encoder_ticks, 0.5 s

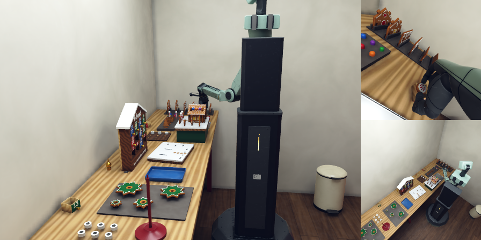R joints -45 26 71 -28 -72 50, 599 405 930, 0 1 -100, 100 -5 0, 15, tips 22 32 128, 23 81 130, 8 53 80, -14 50 71. Torso joints 789. Base. Camera -2010 190 1611, 95 15 -28, 15 -99 -2
1540,2344,2858,1735,1228,2621,15,22,32,128,23,81,130,8,53,80,-14,50,71,789,0,0,2048

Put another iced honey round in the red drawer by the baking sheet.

1563,2380,2803,1685,1173,2747,12,22,34,127,23,78,129,8,53,80,-14,50,71,789,0,0,2048
